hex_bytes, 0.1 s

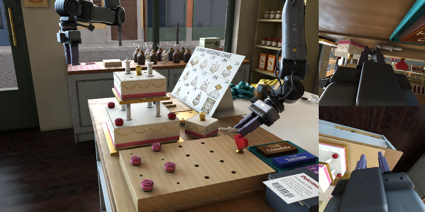R -352 175 1085, 0 100 0, -66 0 75, 37. L 277 368 836, -77 62 -11, 14 0 -99, 23. Base. Camera 1182, 0 32 95, 100 0 0

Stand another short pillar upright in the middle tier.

8008008008008008009C56F37F37877EC82E78BFC6800800800
